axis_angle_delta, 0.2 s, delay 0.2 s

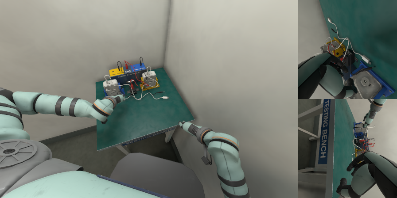R 353 -109 861, 49 -12 -86, 36 93 7, 12, tips 15 22 91, 15 57 92, 5 36 62. L 430 305 892, 54 66 -52, -66 71 22, 9, tips 14 -24 90, 15 -55 92, 5 -36 62. Base. Head 14 49. Camera 120 20 1379, 56 16 -81, 24 -97 -2

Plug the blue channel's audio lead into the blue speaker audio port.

right position: 0.0 0.0 0.0; thumb: 0.0 0.0 0.0; index: 0.0 0.0 0.0; middle: -0.1 0.0 0.0
left position: 1.4 0.5 -4.4; rotation: 0.24 0.22 -0.94 13.5; gripper: 0.9; thumb: 0.0 0.0 0.0; index: 0.0 0.0 -0.1; middle: 0.0 0.0 0.0
base: 0.0 0.0 0.0
